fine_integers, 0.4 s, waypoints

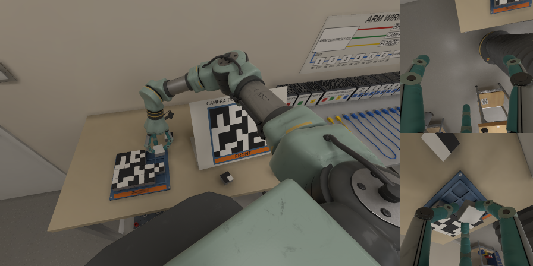R 533 -96 89, -18 20 -96, -98 1 19, 39, tips 0 -25 145, 26 12 146, -26 12 146. L 354 384 407, 0 0 -100, 0 -100 0, 142, tips 0 82 147, 71 -41 147, -71 -41 147. Base. Head -31 50. Camera 92 -38 671, 55 -33 -77, -52 -86 0
53273,-9650,8867,-21539,22287,4295,3903,0,-2501,14528,2579,1243,14618,-2623,1213,14618,35399,38448,40715,31392,1,-34,14210,0,8201,14657,7109,-4106,14653,-7110,-4103,14653,0,0,0,-5417,8741

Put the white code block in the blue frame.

53351,-6014,8483,-18185,24033,5669,2461,0,-2477,14519,1927,1125,14457,-1976,1102,14463,35415,38390,40729,31404,0,-20,14210,0,8201,14657,7109,-4106,14653,-7110,-4103,14653,-5,-2,-2,-5423,8741
